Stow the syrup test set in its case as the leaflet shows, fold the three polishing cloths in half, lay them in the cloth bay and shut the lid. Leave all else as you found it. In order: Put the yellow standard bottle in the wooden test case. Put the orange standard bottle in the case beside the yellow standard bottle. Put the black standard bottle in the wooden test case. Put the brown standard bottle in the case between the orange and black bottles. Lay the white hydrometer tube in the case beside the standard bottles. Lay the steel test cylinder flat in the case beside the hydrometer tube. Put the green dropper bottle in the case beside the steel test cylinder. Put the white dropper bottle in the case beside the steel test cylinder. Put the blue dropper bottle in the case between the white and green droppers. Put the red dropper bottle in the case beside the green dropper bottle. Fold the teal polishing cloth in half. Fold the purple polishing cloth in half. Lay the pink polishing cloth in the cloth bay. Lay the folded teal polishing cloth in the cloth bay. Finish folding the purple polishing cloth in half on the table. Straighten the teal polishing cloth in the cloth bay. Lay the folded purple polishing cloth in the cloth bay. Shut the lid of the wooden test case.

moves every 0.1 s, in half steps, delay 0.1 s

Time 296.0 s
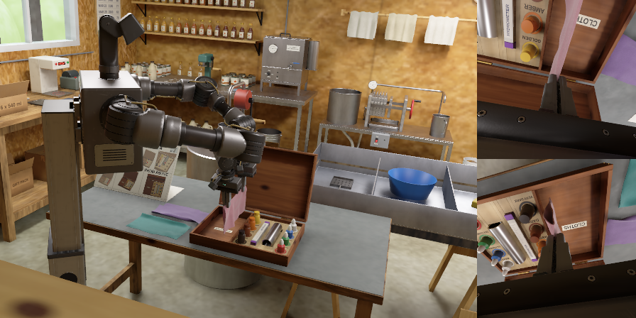C518 R500684657507598520406500535002e514600588 L515684697503599511406500535003e469583719

R506528495 L506528500
R506528495 L507526498502500499500
R508526494 L509526496
R510524493 L510524495
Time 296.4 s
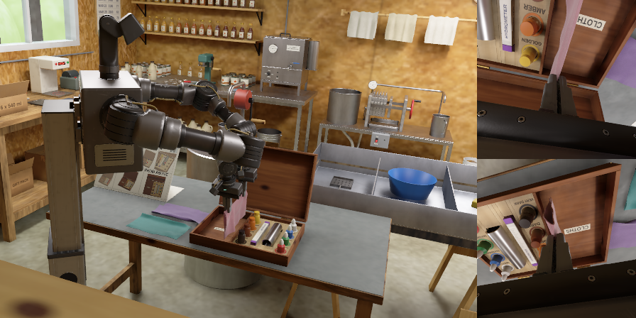C518 R501690656507598520406500535002e513603587 L516690697503599511406499535003e470588717

R508522494 L509522496501500498500
R506522495499500498500 L506522500
R498520499 L499520502499500496500
R489520503497500495500 L493518504498500493500
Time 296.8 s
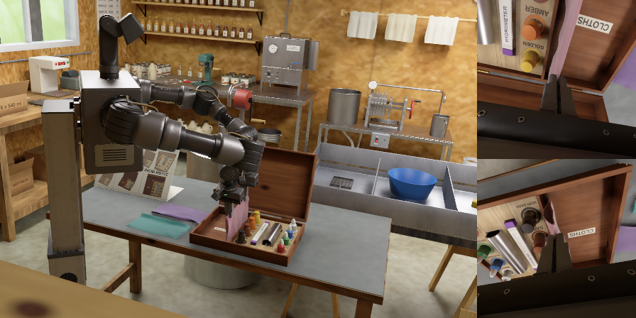C518 R503694655507598520406500535002e512606586 L518694696504599511406500535003e471592714

R482520505497500495500 L483518508498500493500
R479518506498498493500e491508522 L481518509498498493500e490504526
R479518506498498493500e491506522 L481518509498500493500
R479518506498500493500 L481518507498500493500
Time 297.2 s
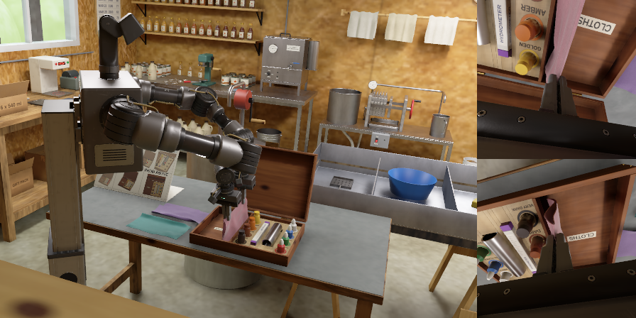C518 R501698656511598518406504535002e511609589 L515698697508599510406504534003e469593718

R480520505497500495500 L481518509498500493500
R480518505496500493500 L481518509498500493500
R479518506496500493500 L481518509498500493500
R477518506496500493500 L479518508498500493500
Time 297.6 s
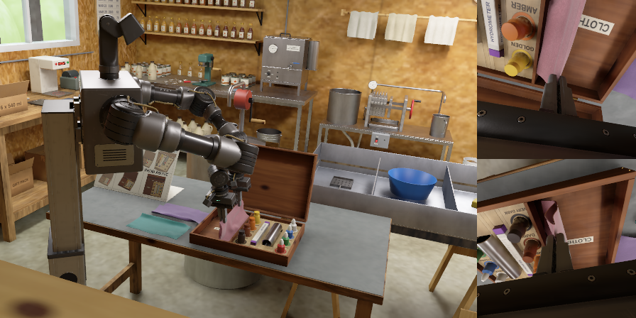C518 R497702658515597517406508534002e508611594 L512702698513599508407509535003e466595724

R479518506498500493500 L479518508498500493500
R480518505498500493500 L481518507498500493500
R480520505498500493500 L481518507498498493500
R478520504496500493500 L481518507498498493500
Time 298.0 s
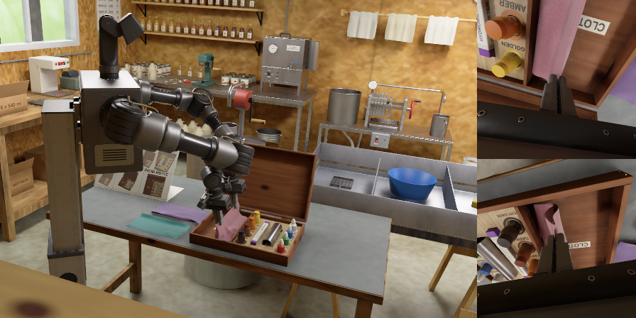C518 R493705659520597515407513534002e505614598 L508706700517598507407514535003e464597729

R479518506496498493500 L479518508498500493500
R479518506496498493500 L479518508498500493500
R479518506498500493500 L481518509498500493500
R478520504498500493500 L481518507498500491500
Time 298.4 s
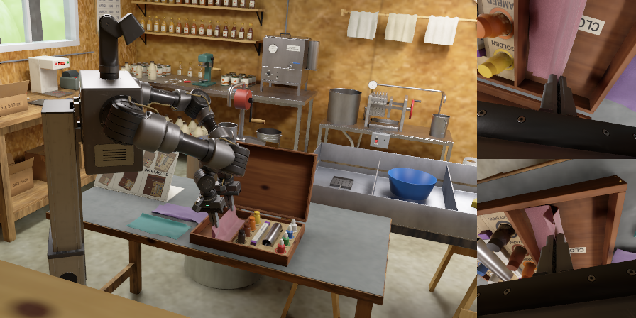C518 R489709661524596513408519534002e502617603 L504709701521598505408518534003e460600733

R480518505498500493500 L481518509498500491500e475524528
R479518506496500493500 L481518509498500493500e470530531
R479518506496500493500 L481518509496498493500
R479520506496500493500 L481518509496500491500
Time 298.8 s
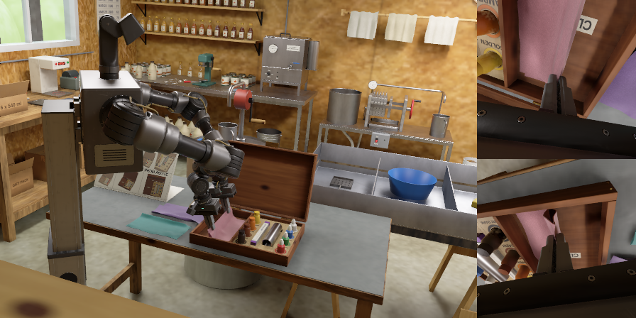C518 R486712661528595512409523534002e497620608 L501713702525597504409523534003e456604738

R480518505498500493500 L481518507498500491500
R480520505497500495500 L481518507498500493500
R480518505498500493500 L483516508498500493500
R480518505496500493500 L483516508498500493500
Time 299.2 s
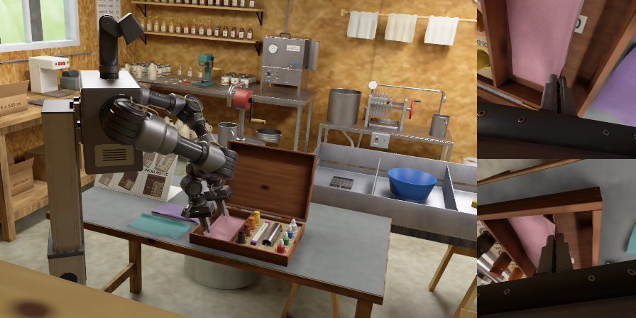C518 R482717663533594510410528533002e493624612 L497717704530595502410528533003e451608743

R479516506496500493500 L481516507498500493500
R484514506 L483514508498498493500e473520519
R487510502499500498500 L490510505e474520517
R492508500499500498500 L493506502499500496500e477518514
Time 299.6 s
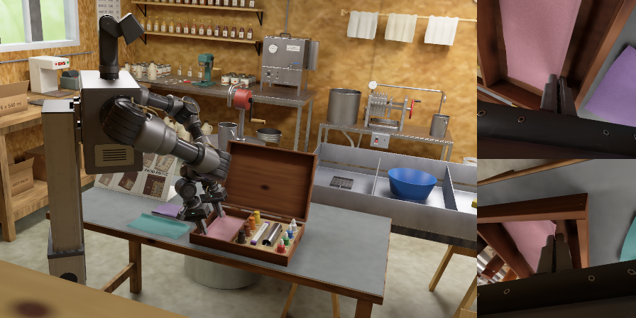C518 R478720665537592508411533533002e487627617 L493720705534594500411533533003e447611746

L499502502e487510509
hold
hold
hold
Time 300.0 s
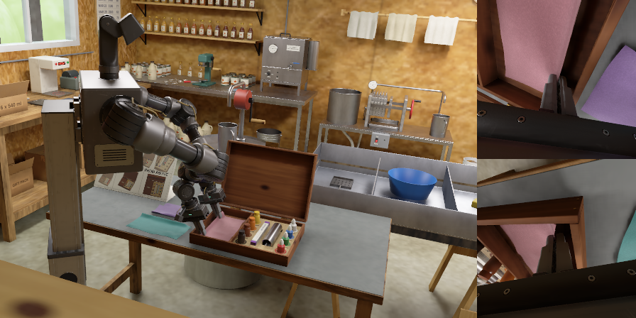C518 R477721665538592508412534532002e486628617 L492721705536593500412534533003e444614748

R501498498500500500517 L502496501500500500517
R501496498 L502494499
R501494498 L504492499
R499494502 L503494497
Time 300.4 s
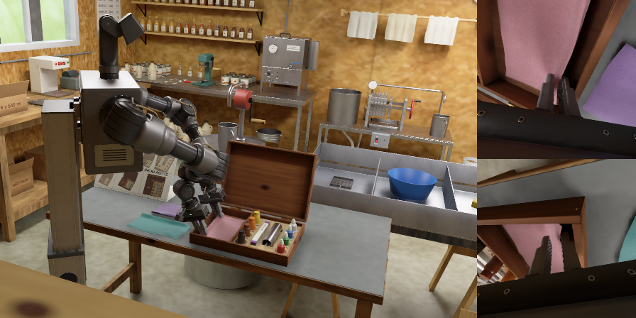C518 R478720664539592508412534533019e486628617 L493720706536593500412534533015e444614748

R499494502e503490505 L498494499
R500492500 L498492499
R500492500 L498492499
R498490499 L499490498
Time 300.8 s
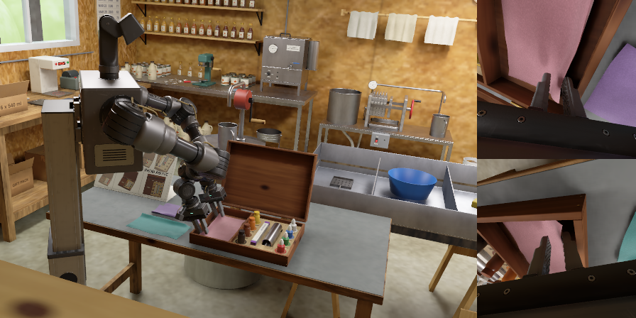C518 R478719665538592508412534532019e487626618 L493719706536593500412534533020e444613748

R498484499 L498484499
R496476501500500500503 L498476501500498500503
R494470500501498502500 L493468502501498502500
R494464500503498505500 L491464502503498505504
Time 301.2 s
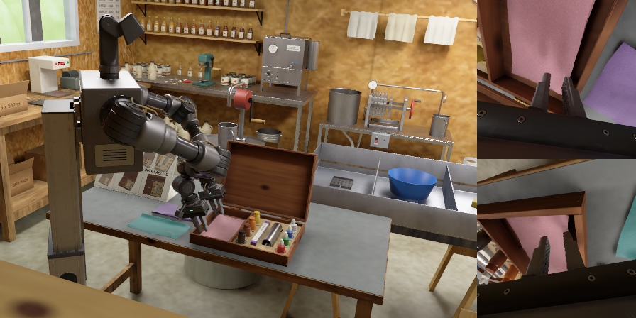C518 R477716665538592508412534532022e487625618 L492716705536593500412534532020e444611749

R495460496504496509500e530466490 L490460499504496509500
R496458493507494512503e539452487 L489460495504494514500
R501462484506490514500e548454470 L486462490504490516500
R503468476506486516504 L482468484504486516506
